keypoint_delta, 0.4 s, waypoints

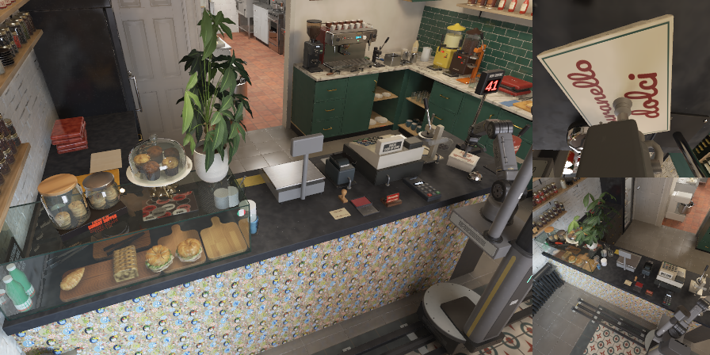R 1329 1184 1969, 1 100 9, 69 -7 72, 0. Base. Camera 1256, 0 57 82, 100 0 0

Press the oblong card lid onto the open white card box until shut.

R500505510500500486500501486
